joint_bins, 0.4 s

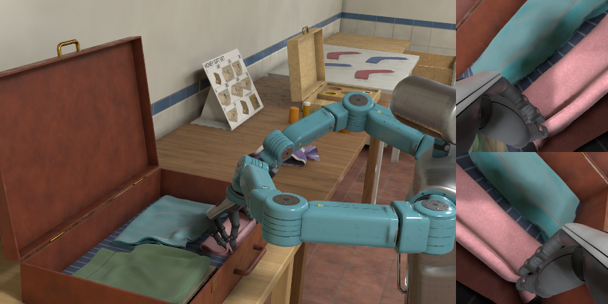R joints 121 20 -114 85 -96 63 -113, 617 -86 38, -23 0 -97, 97 2 -23, 0, tips 15 35 126, 22 50 126, 6 48 124. L joints 105 26 -90 87 68 -79 64, 616 104 37, -24 -1 -97, -97 -2 24, 0, tips 16 -35 125, 21 -48 125, 8 -50 126. Torso joints 161. Base. Camera 64 1562 830, 34 -88 -33, -92 -38 6

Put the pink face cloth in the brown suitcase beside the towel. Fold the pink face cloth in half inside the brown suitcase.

125 126 131 119 137 131 118 0 128 128 128 128 128 128 128 128 128 127 125 129 121 135 127 120 0 128 128 128 128 128 128 128 128 128 128 128 128 128
